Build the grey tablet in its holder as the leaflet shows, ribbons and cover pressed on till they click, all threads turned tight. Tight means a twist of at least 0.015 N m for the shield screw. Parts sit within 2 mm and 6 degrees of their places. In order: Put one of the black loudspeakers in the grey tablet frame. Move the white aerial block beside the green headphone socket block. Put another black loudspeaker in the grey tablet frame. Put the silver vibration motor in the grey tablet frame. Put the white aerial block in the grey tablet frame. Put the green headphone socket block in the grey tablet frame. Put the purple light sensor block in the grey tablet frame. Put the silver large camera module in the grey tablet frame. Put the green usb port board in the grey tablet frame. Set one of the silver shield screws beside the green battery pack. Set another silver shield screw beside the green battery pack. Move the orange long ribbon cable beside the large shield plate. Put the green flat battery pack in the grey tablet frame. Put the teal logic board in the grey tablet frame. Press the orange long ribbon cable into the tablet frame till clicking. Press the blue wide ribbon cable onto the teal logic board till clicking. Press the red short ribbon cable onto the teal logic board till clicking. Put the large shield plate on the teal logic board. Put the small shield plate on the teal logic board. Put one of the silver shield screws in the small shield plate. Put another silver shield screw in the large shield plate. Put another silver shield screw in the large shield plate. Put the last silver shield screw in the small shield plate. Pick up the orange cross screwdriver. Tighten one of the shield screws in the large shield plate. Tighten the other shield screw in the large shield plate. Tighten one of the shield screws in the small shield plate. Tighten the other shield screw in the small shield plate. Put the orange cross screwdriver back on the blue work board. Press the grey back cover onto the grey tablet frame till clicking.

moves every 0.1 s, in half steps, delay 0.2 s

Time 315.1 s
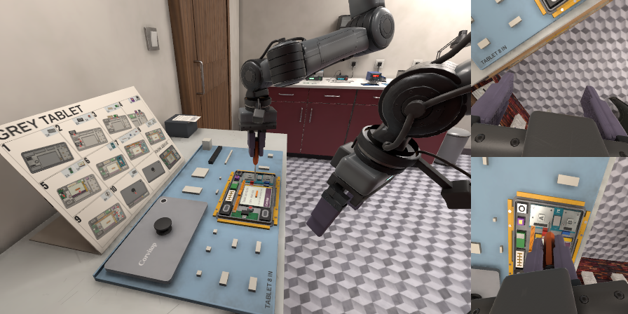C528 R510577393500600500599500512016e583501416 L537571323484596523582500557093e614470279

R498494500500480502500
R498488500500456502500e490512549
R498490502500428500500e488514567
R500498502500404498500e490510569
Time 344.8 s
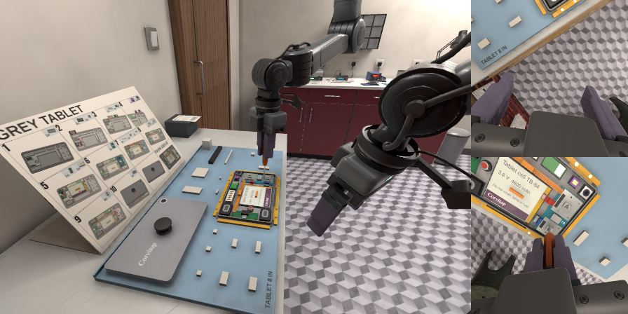C528 R517577391500600500453500588016e584502448 L537571323484596523582500557093e614470279

R500500498500594500500
R500500498500592500500
R500500498498592500500
R500500498498594500500
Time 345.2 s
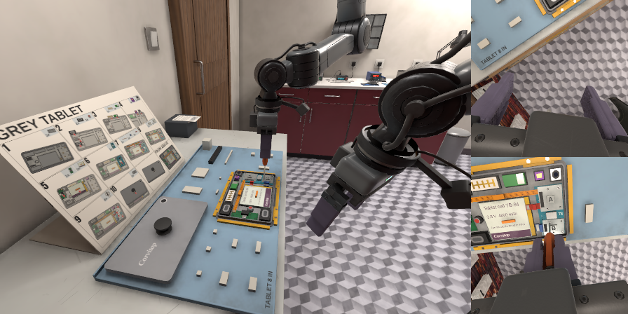C528 R517577391500600500524500597016e584503442 L537571323484596523582500557093e614470279

R500500498500594500500
R500500498498592500500
R500500498498592502500
R500500498500592502500
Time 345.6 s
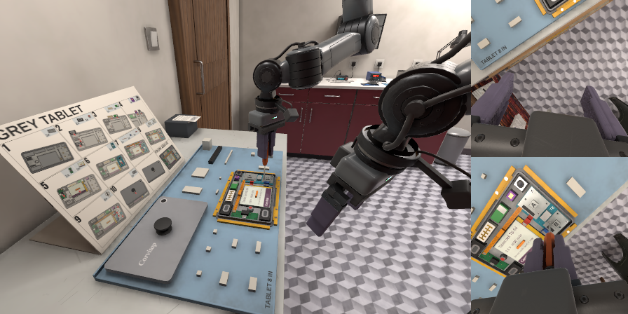C528 R517577392500600500582499557016e586503431 L537571323484596523582500557093e614470279

R500500498500580500500e510488451
R500500500500562500500e504494482
R500500500498534500500
hold
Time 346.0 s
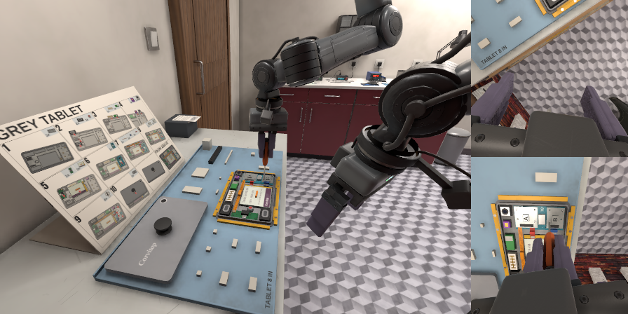C528 R517577391500600501600500493016e589500417 L537571323484596523582500557093e614470279

hold
R498494500500480500500e488510527
R498488500500456500500
R498492500500428500500
